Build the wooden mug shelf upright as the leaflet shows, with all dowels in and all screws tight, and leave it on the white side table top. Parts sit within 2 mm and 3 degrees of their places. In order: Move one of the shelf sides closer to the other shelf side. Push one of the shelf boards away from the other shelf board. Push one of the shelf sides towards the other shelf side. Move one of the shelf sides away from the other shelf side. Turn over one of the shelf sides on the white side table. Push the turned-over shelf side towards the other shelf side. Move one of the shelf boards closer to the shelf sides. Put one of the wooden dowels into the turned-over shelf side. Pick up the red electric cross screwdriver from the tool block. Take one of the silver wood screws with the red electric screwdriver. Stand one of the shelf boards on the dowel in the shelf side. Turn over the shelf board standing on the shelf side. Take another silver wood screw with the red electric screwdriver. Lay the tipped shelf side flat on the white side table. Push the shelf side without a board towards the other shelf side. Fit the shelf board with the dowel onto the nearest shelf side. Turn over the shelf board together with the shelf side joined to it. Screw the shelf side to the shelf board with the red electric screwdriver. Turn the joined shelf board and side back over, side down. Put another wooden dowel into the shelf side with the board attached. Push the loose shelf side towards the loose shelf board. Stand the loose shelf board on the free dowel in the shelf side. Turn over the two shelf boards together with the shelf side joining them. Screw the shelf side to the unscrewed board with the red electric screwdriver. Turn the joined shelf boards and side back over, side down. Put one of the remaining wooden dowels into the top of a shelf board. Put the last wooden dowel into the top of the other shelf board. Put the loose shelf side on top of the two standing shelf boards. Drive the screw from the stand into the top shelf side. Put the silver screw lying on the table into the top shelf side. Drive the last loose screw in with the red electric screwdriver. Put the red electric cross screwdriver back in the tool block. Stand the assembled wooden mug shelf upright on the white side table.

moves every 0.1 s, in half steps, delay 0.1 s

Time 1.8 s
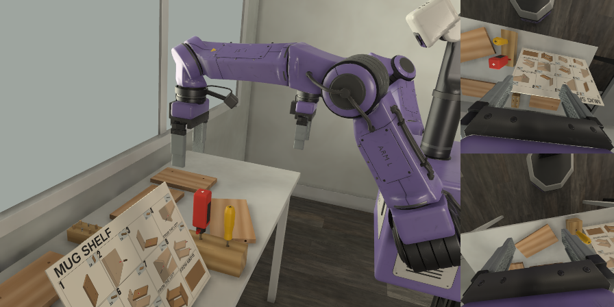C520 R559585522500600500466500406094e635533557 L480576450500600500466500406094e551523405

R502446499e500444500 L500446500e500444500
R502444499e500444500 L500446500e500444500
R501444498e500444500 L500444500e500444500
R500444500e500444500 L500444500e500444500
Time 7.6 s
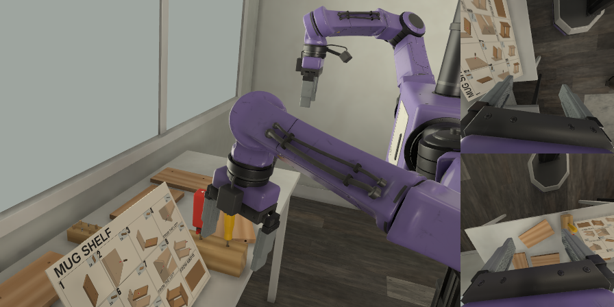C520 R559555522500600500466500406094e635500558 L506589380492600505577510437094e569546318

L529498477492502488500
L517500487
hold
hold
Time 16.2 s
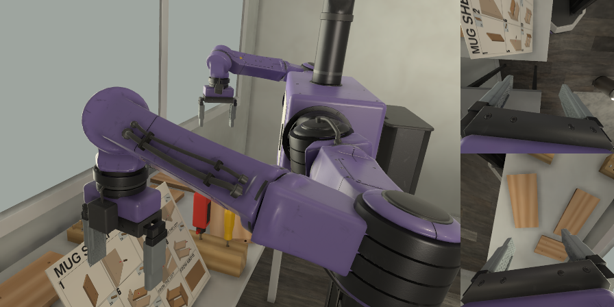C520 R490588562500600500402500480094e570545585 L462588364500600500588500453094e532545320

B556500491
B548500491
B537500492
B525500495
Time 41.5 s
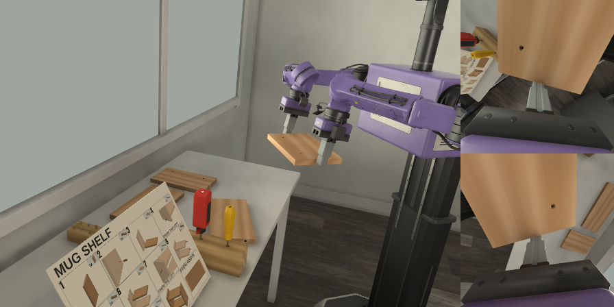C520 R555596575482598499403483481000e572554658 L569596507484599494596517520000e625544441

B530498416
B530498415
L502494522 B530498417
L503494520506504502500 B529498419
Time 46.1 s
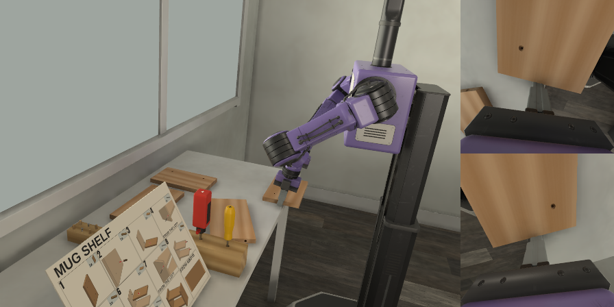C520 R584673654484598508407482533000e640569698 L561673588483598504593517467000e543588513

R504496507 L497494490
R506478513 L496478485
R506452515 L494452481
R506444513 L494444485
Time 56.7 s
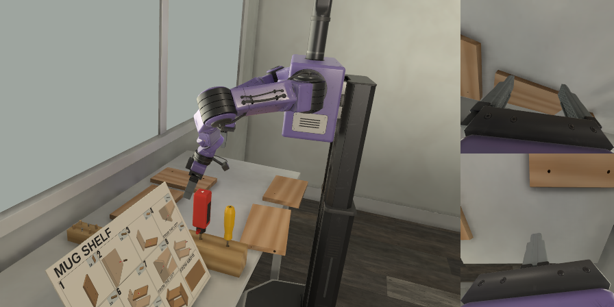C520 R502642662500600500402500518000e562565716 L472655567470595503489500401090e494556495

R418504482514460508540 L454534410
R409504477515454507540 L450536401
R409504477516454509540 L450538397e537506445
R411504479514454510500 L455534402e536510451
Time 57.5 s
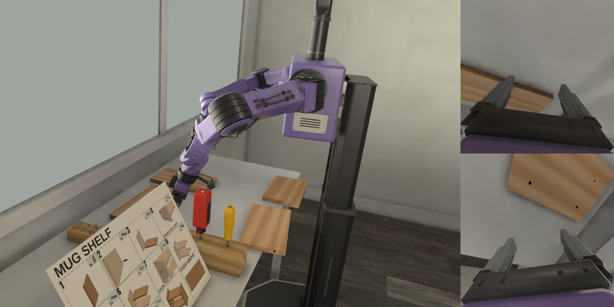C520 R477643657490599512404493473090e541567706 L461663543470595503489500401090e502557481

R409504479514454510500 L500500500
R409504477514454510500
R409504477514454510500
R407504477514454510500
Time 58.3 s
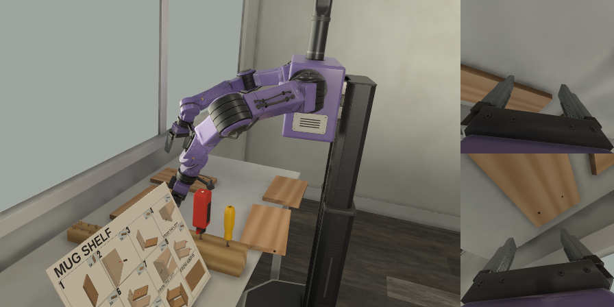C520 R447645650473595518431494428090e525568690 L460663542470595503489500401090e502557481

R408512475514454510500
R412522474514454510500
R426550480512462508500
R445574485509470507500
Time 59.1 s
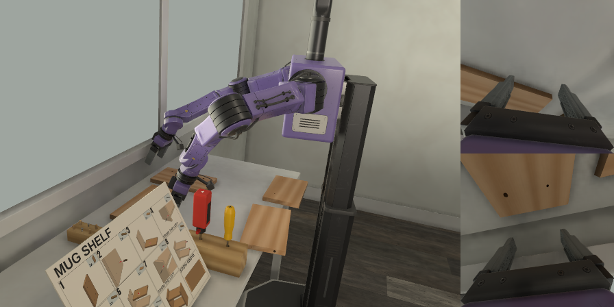C520 R425657644460590516464500407090e516575671 L460663542470595503489500401090e502557481

hold
hold
hold
R500530500
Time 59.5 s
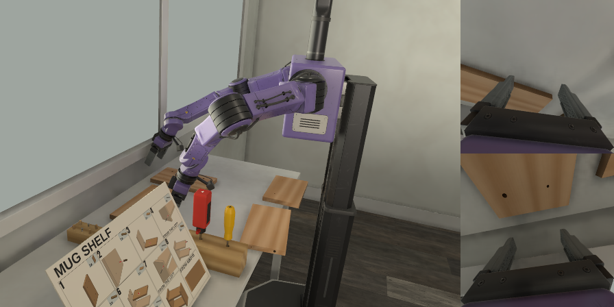C520 R425657644459590516464500407090e517575671 L460663542470595503489500401090e502557481

R502556500
R504574497
R508572497
R513556494
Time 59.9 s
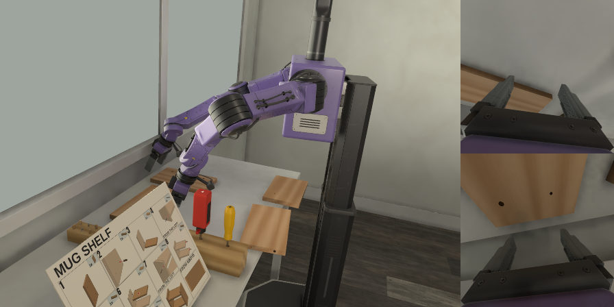C520 R425665644459590516464500407090e517579667 L460663542470595503489500401090e502557481

R523536492
R532518488500498502500
R542508487e515506538
R553502481e518502548
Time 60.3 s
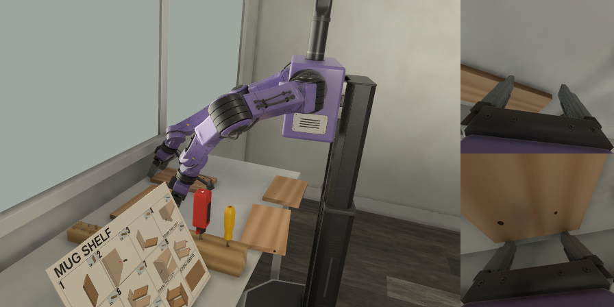C520 R429671643459590516464500407090e518582665 L460663542470595503489500401090e502557481

R567504474e519502550
R576504471e518498548
R580504470500498498500e518498546
R582502470e519496541
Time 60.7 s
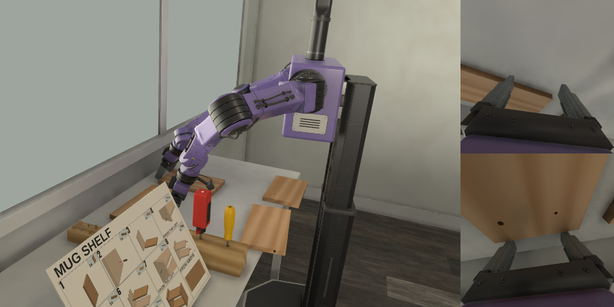C520 R438671639458589516464500407090e521582673 L460663542470595503489500401090e502557481

R584504469e519498537
R586504469e518500531
R584504469502498498500
R582504470
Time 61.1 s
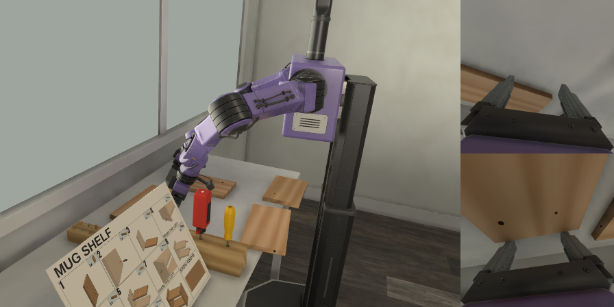C520 R451671634458590515465499406090e524581679 L460663542470595503489500401090e502557481

R582504470
R580506470500498498500
R576506473
R567506476e510506510
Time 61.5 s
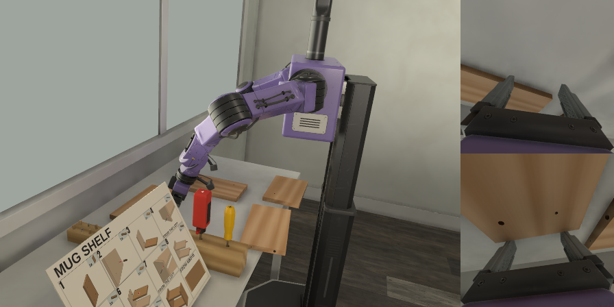C520 R463671630458589515466500406090e526581683 L460663542470595503489500401090e502557481

R553504481e510508508
R536504488
hold
hold
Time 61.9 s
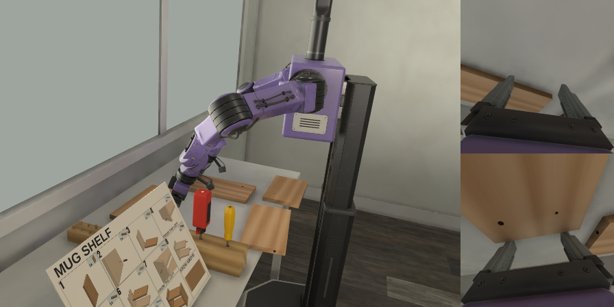C520 R471671627458590515466500406090e527582685 L460663542470595503489500401090e502557481

hold
R502502500
hold
R500496500500500500460 L509498507502492500460
R500486500500500500460 L523496516504476497460
R498476500500500500460 L537492526506462497460
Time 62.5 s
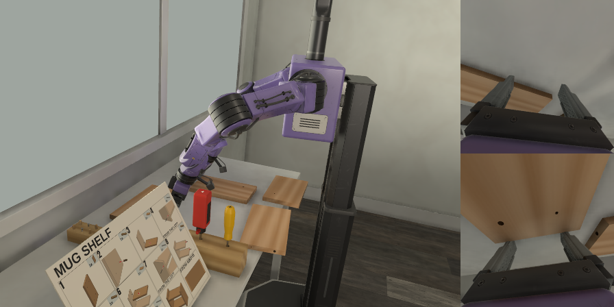C520 R471671627458590515466500406085e527582685 L460663542470595503490500400085e502557481

R494468501500500498460 L546490531505454495460
R494466503500500498460 L549490534505450495460
R492466503500500498486 L549490534507450495485
R494466501 L550490534507450495500
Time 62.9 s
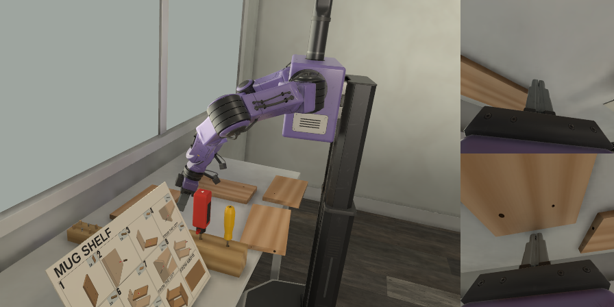C520 R471667627459590515466500406000e526579686 L467662547472596499513503401000e501559483

R492466501 L549490534507450495500
R494468501 L550490534507450495500
R496472501501500496500 L549490534507450495500
R498474500501500492500 L551490536507450495500e493520517
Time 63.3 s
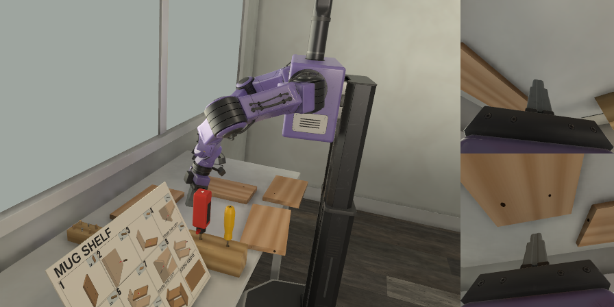C520 R470662627459590514467500406000e526576687 L475660552475597496540506409000e500561486

R498476500500500490500 L550490534507450495500e495524517
R500476500500500490500 L550490534507450495500
R498476500500502490500 L550490534507450495500
R500476500500502488500 L549490534507448495500
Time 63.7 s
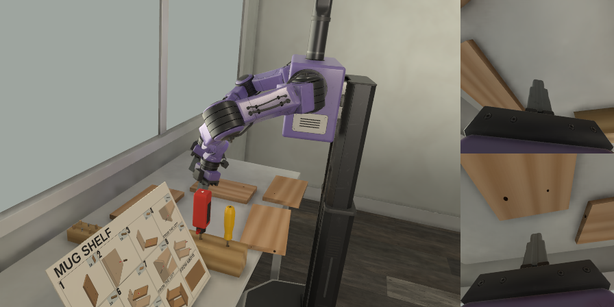C520 R469658627463592515467502406000e525573688 L483659558480598493564508424000e499564489

R498478500498502488500 L549490536507450495500
R498480500498500488500e498492500 L551490536507450495500
R498482500498500488500e498496498 L551490536507450495500
R500486500500500488500 L551490536507450495500
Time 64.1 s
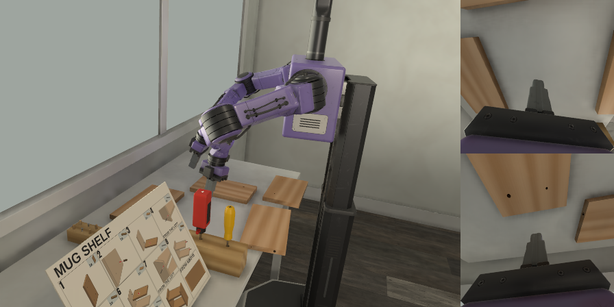C520 R469654627469594514466503406000e524571688 L491657563485598492583509445000e497567492

R500488500500500488500 L551490536507450493500
R500490500500502488500 L549490538507450493500
R500492500500502488500 L549490536505450495500e501532520
R500492500500502488500 L549490536505450495500
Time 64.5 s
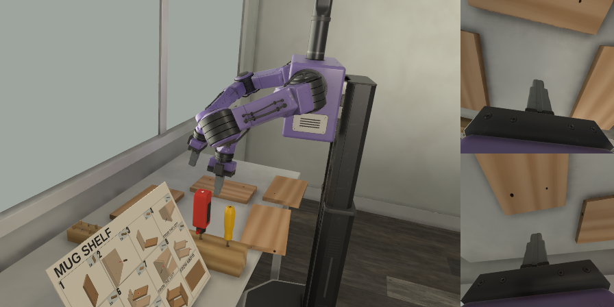C520 R469652627476596514466505406000e523570687 L499656569490599492595507471000e497571495

R500492500500500488500 L551490536507450495500
R500492500500500488500 L551490538507450495500
R500494500500500488500 L551490538507450495500
R500494500500500488500 L551490538507450495500
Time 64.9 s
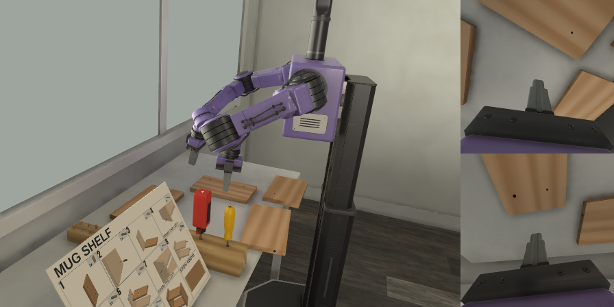C520 R469651627482597514466507406000e522569686 L507654575495600494600505499000e497576499

R500496500500502488500 L549490538507450495500
R500496500498502488500 L549490536507448495500
R500498498498500488500 L549490538507450495500
R500498500498500488500 L551490536507450495500
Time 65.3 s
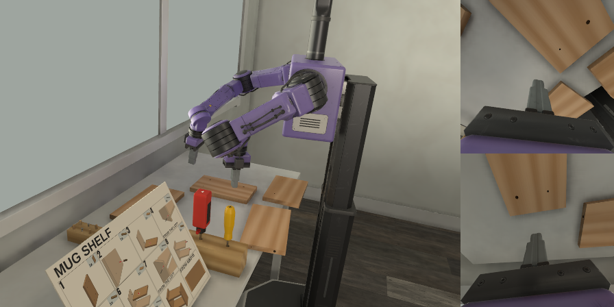C520 R469650627489598514466510406000e521568684 L515652581499600497596502527000e498581502

R500498500500500488500 L549490538507450495500e518542521
R500498500500502488500 L549490538507450495500
R500500500500502488500 L549490538507450495500
R500506500500502490500 L549490538507450495500
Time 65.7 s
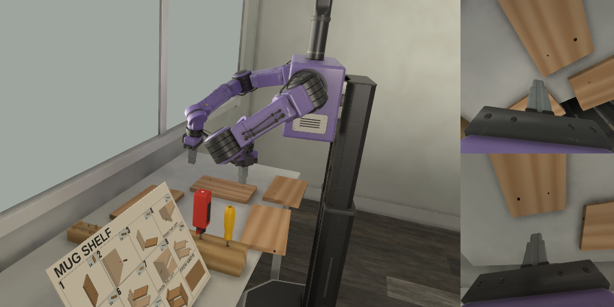C520 R469650627496599513467511406000e520568683 L523651587503600501585497553000e501587506

R502516500501500492500 L549490538507450495500
R502524500 L549492538507448495500
R502528500499500496500 L547492539507450495500
R502528500499500496500 L547498539507450495500
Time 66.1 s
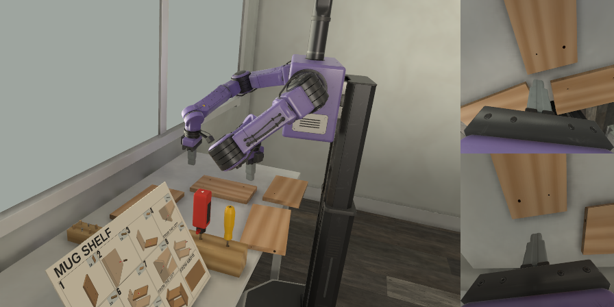C520 R469652627501599514467513407000e519569681 L531649593505600506567493574000e504593510

R502528500499500496500 L547504539507450495500
R500528500499500496500 L543526535507454495500
R500528500499500496500 L533560529506464497500e552552509
R500524500499500496500 L523572518504476497500
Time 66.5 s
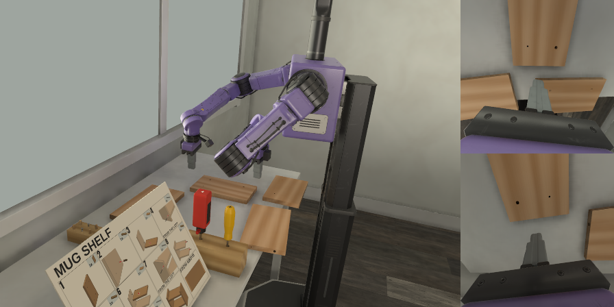C520 R469656627503599513467514407000e519571679 L538650600505599511544488589000e509600514

R502516500 L514554510502486500500
hold
hold
hold
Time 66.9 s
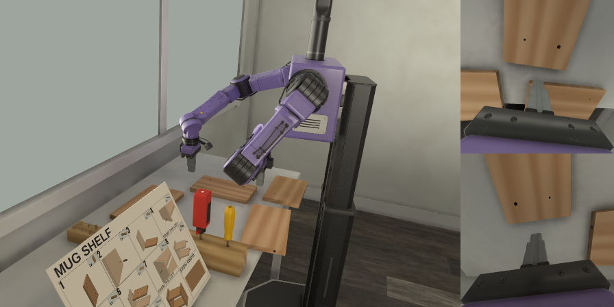C520 R469659627505599513467514407000e519573678 L541659602505599513533486593000e515606514

R500500500 L500502498
R500504500 L500506498
R502526500500502500500 L498528498500502500500
R504552499 L494554501
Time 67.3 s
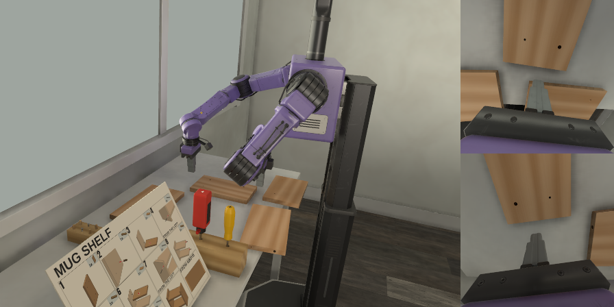C520 R469660627505599513467514407000e519573678 L541660602504599513533486593000e515606514

R506568501 L494570501500502500500
R506570501e511542480 L494570501
R511552496500500502500 L490552504
R517534495 L483534505
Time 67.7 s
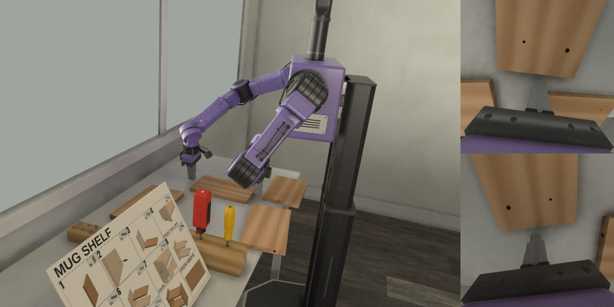C520 R470670627505599513466514407000e519578675 L540670602505599513534486593000e518608514

R521516492 L481516507
R519508493 L481508507
R517502493 L483502505
R515502495 L483500505
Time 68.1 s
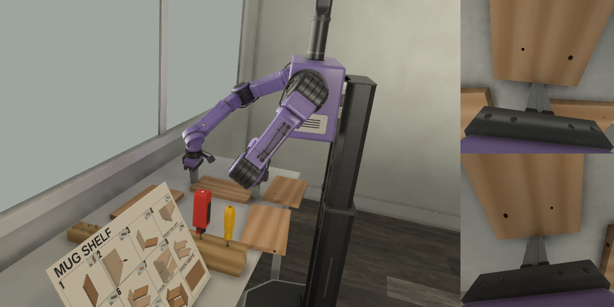C520 R472673626504599513466514407000e521580675 L538673603505599513534486593000e519608514

hold
hold
R517502493
hold
hold
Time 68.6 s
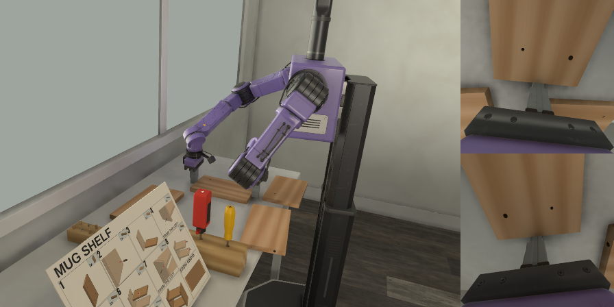C520 R472673627502599514466514407000e521580675 L538673603507599512534486593000e519608514

R515486493 L481486505
R513472496499502494500 L478470504503502504500
R505462507499512494500 L461458499503510504500
R496462521499522494500 L444456491503520506500
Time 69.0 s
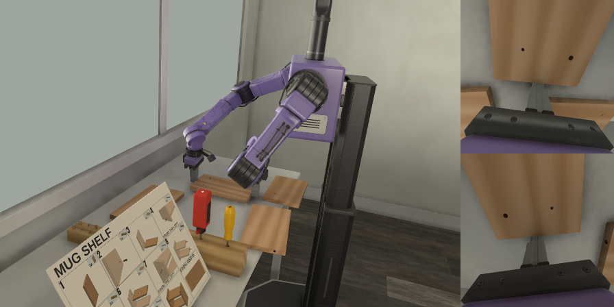C520 R472670627503599514465514407000e521579676 L537671603507599512535486593000e518608514

R485466533497530494500 L424462485503530506500e464466478
R482474540497536494500 L412468483503534506500
R481476542497538494500 L404472482503536506500
R482480540497538496500 L404474486503536506500
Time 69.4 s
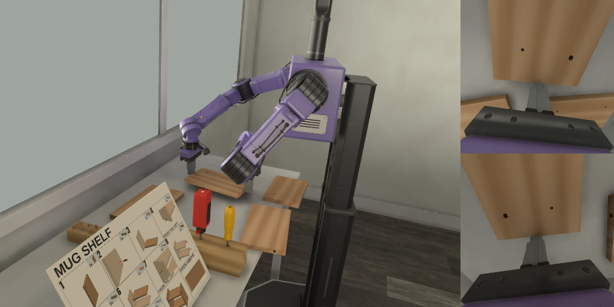C520 R468665633505599513451514414000e521576679 L529666599509599511549486586000e513603511

R492486524497528496500 L425480491503526506500
R503492508 L451486498
L470490505503506506500
hold
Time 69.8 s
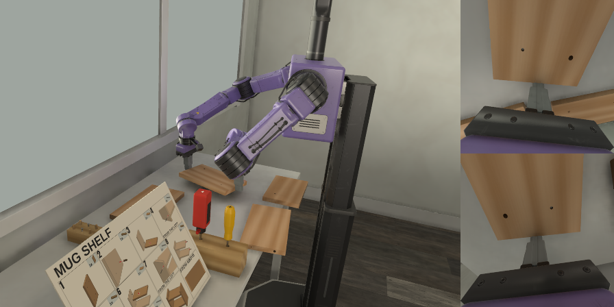C520 R465663639506599512439513422000e521575681 L520664597511599510560486578000e508598508

hold
L483494509
B500500497
B500500487
B500500472
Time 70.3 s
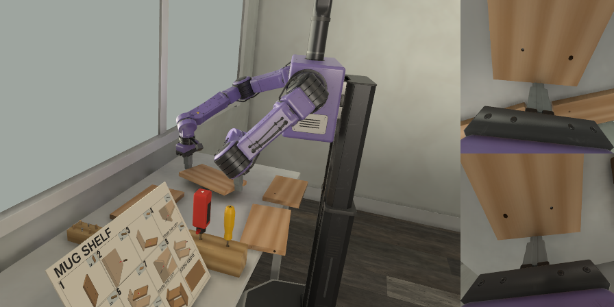C520 R465663640506599512438513423000e522575681 L519664597511599509561486578000e508598509

R514500489497500494500 L486492513 B501500457
R514500491 B501500445
R514500490 B501500434
B500500428
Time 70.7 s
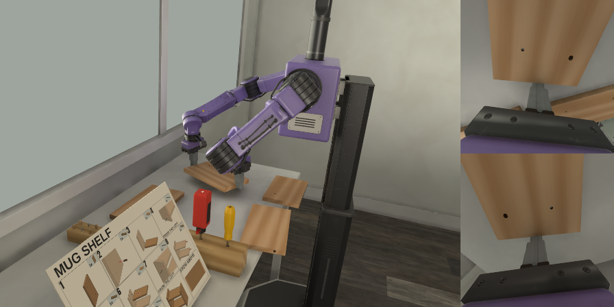C520 R471663653508599512430514430000e533575688 L521664604512599508569486570000e500598518

B501500425
B501500425
B501500427
R509500484 B501500433
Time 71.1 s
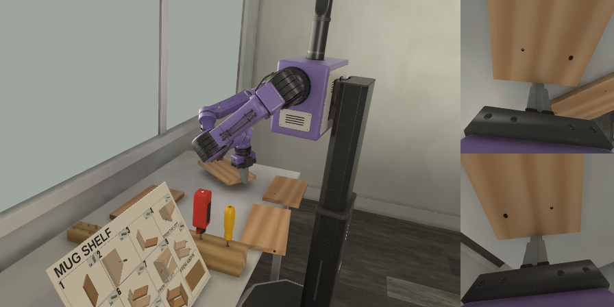C520 R489662676510599509417514447000e556575697 L527664618513599505583486554000e488598538

B501500443
B501500454
B501500468
R504500479 B501500482
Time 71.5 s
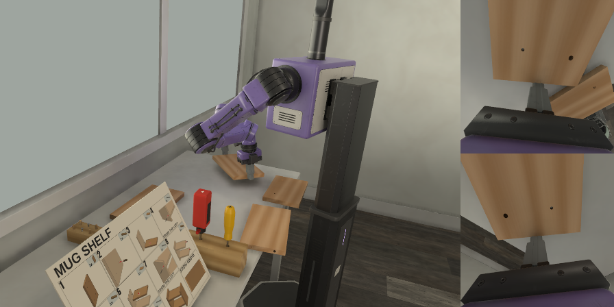C520 R507663692512599507409513462000e577575701 L534664628514599503591486539000e481598556

hold
R500502479 L489494515
hold
hold
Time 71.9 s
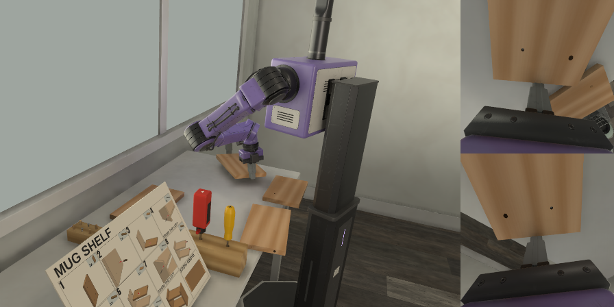C520 R510663694512599507407514465000e580575701 L535664630514599502592486536000e480598560

hold
hold
R506504500495514497500 L458498525507514502500
R504506520495528497500 L426500537507528502500
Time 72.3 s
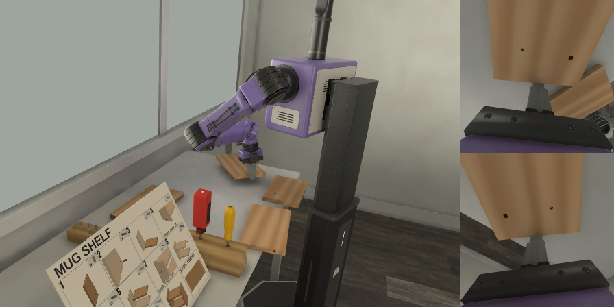C520 R510663694512599507407514465000e580575701 L535664630514599502592486536000e480598560

R503508537495540497500 L397502549507540502500
R501510541494546500500 L386502555507544502500
R501510538494548500500 L383502560507546502500
R502510533494548500500 L384500562507548502500
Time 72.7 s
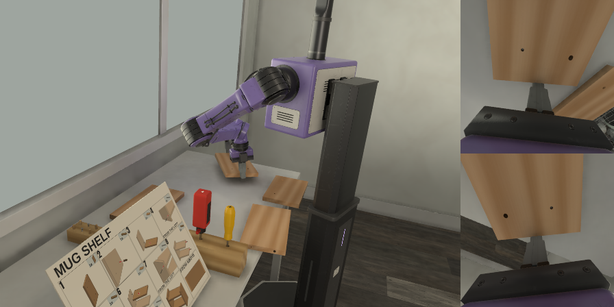C520 R510664702513599505403514482000e580576701 L523665633515599500597485519000e477593561

R501508528494546500500 L385500566507548502500e488470539
R498508525494546500500 L387500568507548502500e495474544
R497508521494546500500 L391500572507546502500
R495510515494544500500 L398500571508544501500
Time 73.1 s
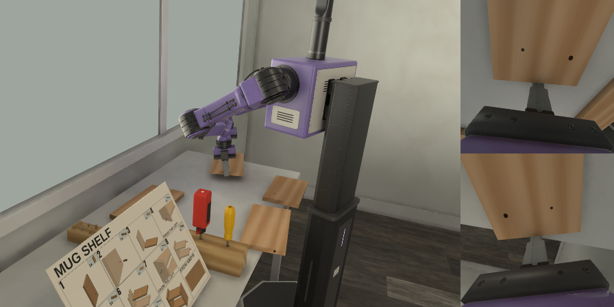C520 R510666710514599501401514508000e579577700 L505667641515599496599485493000e474588566

R494516508494538500500 L414508565507538499500
R493524501496530501500 L433516557507532499500
R492532491 L460526542
R493536485494510502500 L483528530506512500500
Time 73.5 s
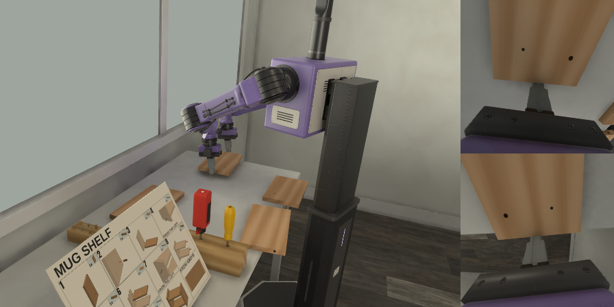C520 R510668715514599498406514530000e577579697 L490669649514599493595485472000e476585574

R492526481 L498520520
hold
R490504479
hold
